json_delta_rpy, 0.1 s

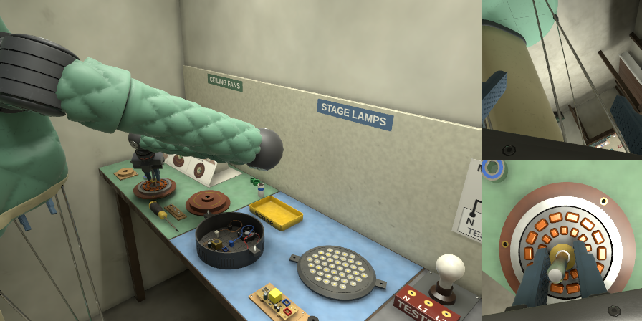R 580 27 70, 31 17 -93, 46 -89 0, 26. L 244 278 -8, -16 -65 -74, 51 -70 50, 110. Base. Camera -295 -895 679, 79 46 -41, 50 -87 -2

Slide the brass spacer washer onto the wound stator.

{"right": {"position": {"x": 0.5, "y": -0.5, "z": -1.5}, "grip": 0.00}}
